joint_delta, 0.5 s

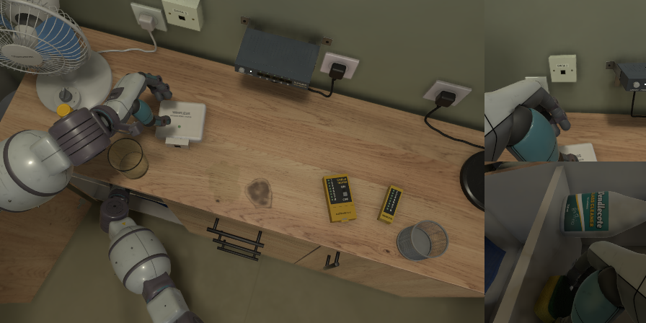R joints 40 -1 -45 64 -52 -36 11, 714 85 469, 61 -48 -63, 62 78 0, 42, tips 21 24 154, 30 87 155, 6 84 155. L joints 71 21 -49 116 20 -85 78, 725 -90 969, 16 -45 -88, -98 -17 -9, 40, tips 21 -28 153, 30 -88 154, 5 -88 155. Torso joints 439. Camera 322 -309 1845, 31 3 -95, 8 -100 0

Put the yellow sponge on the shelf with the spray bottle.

R504502492493498499512485t500507500i500497499m500498499 L499500500500500501500499t500500500i501499500m500499500
